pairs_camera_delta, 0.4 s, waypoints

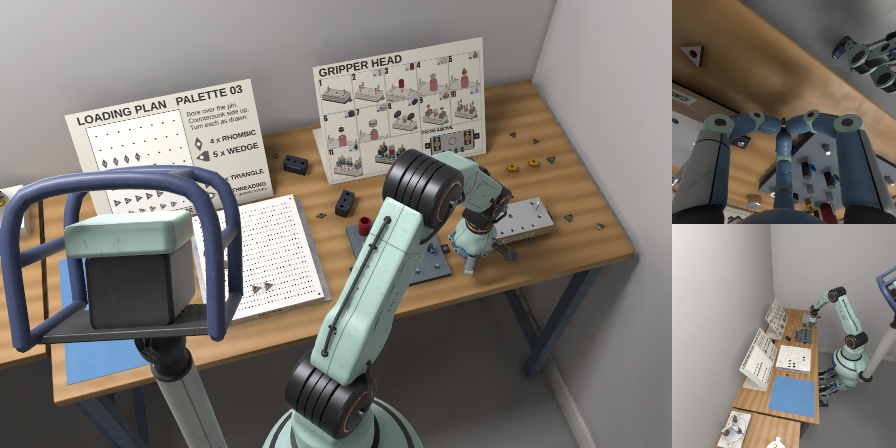R 307 82 1612, 1 55 83, -95 26 -16, 7, tips 0 -12 132, 10 6 132, -10 5 132. Base. Camera 1409, -1 -56 -83

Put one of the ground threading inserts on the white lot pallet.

position x=-154 y=+16 z=-42 rotation rx=+0.0 ry=+13.0 rz=+19.8 grip=-7 thumb thumb_x=+0 thumb_y=+3 thumb_z=-2 index index_x=-5 index_y=-3 index_z=-4 middle middle_x=+5 middle_y=-3 middle_z=-4
